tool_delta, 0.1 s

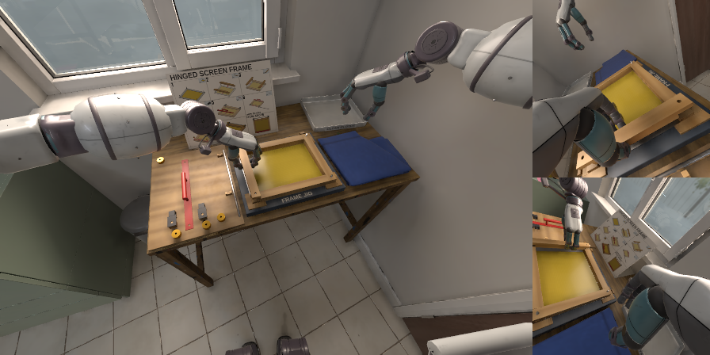R 314 416 590, 0 100 -1, -82 1 57, 50, tips 22 23 153, 30 93 155, 6 93 154. L -75 567 481, 1 100 0, -95 1 -31, 24, tips 21 -36 153, 30 -80 154, 6 -81 154. Base. Head -8 54. Camera 640, 0 80 59, 100 0 0

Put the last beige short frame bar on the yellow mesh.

R500500500500500500501i500500500m500501500 L499501500500500500485t503471490i499519494m500510496 B500500500 E500500
